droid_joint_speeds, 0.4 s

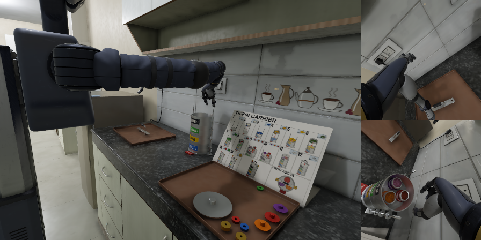R joints 89 15 -79 46 101 -60 -59, 738 -52 284, 32 -5 -94, 19 98 1, 31, tips 15 15 124, 15 78 126, 7 44 72, -10 40 62, -22 40 56. L joints 74 70 -61 107 63 -66 36, 590 357 317, 17 -1 -98, -98 3 -17, 96, tips 15 37 106, 21 -130 107, 4 -131 108, -13 -131 105, -30 -124 84. Torso joints 796. Base. Camera -26 -742 426, 61 76 -23, 78 -62 4

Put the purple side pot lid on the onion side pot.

[0.01, 0.59, -0.11, 0.51, -0.07, 0.13, 0.60, 0.68, 0.000, 0.000, 0.000, 0.000, 0.000, 0.000, 0.000, 0.000, 0.000, 0.000, 0.001, 0.007, 0.000, 0.002, 0.003, 0.01, 0.01, 0.01, -0.01, 0.02, 0.00, -0.02, 0.00, 0.000, 0.000, 0.000, 0.000, 0.000, 0.000, 0.000, 0.000, 0.000, 0.000, 0.000, 0.000, 0.000, 0.000, 0.000, -0.006, 0.000, 0.000, 0.000]
